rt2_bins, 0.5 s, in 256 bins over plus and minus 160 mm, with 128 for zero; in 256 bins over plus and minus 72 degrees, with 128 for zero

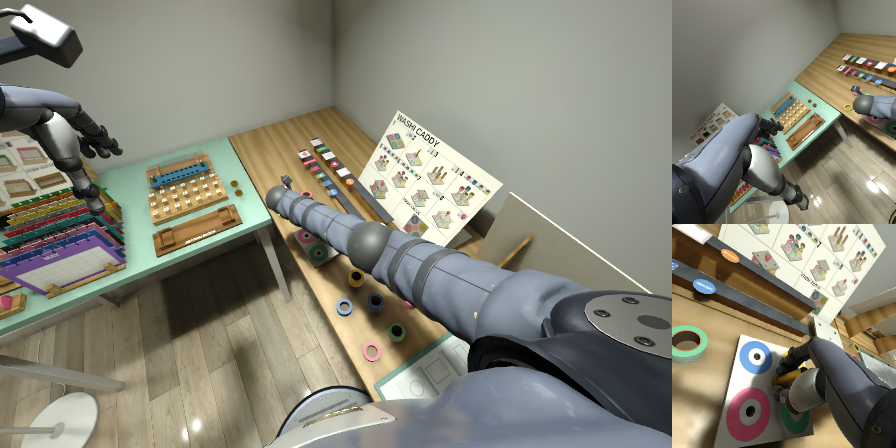R 599 -153 42, 0 0 -100, -17 -99 0, 17, tips 14 31 124, 23 62 124, 6 64 124, -10 43 56, -22 42 51. L 474 173 496, 0 0 -100, -100 0 0, 96, tips 15 12 123, 21 -106 124, 4 -106 125, -13 -107 122, -28 -104 102. Base. Head -20 52. Camera 120 -25 728, 58 -21 -79, -34 -94 0

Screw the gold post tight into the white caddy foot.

0 128 128 128 127 127 127 192 128 118 130 128 132 129 128 133 129 128 128 128 128 128 128 128 128 128 128 128 128 0 128 128 128 128 128 128 128 128 128 128 128 128 128 128 128 128 128 128 128 128
